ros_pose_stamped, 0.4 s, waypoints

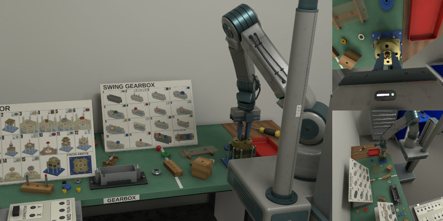R 447 45 132, 0 0 -100, 1 -100 0, 21. Base. Camera -1018 715 846, 91 -21 -36, -22 -97 2
pose: {position: {x: 0.4465, y: 0.0450, z: 0.1315}, orientation: {x: 1.000, y: 0.005, z: 0.001, w: 0.002}}
gripper: {position: 0.0208}
base: {forward: 0.0000, left: 0.0000, turn_left: 0.000}

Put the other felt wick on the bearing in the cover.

pose: {position: {x: 0.4470, y: 0.0468, z: 0.1542}, orientation: {x: 1.000, y: 0.010, z: 0.000, w: 0.002}}
